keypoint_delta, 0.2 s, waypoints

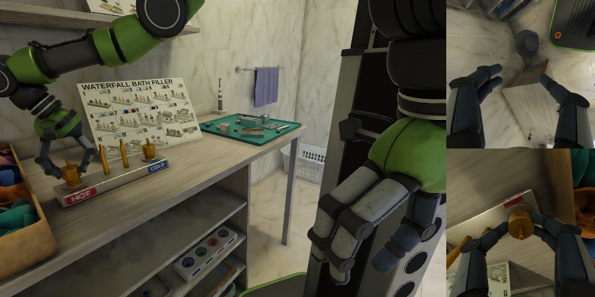R -391 235 482, -4 100 -2, -87 -5 -48, 31, tips 0 -25 145, 12 23 146, -12 23 146. L 131 181 157, -36 93 -11, 89 38 27, 60, tips 0 39 145, 12 -38 146, -12 -38 146. Base. Camera 314, -1 36 93, 100 2 0

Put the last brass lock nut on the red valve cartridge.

R499500496488499464515501554t500526491i500479492m500478491 L500500501504501500496498498t500500500i500499500m500499500 B499500500
